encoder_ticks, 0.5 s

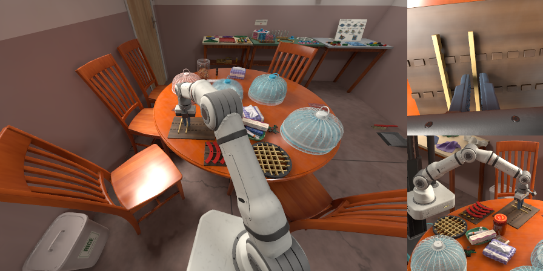R joints -40 48 66 0 66 28, 579 435 35, 0 0 -100, 21 -98 0, 13. Torso joints 325. Camera 1 171 597, 66 18 -73, 26 -96 0
1594,2595,2797,2049,2800,2363,13,325

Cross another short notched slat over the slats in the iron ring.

1594,2600,2800,2049,2792,2363,0,325
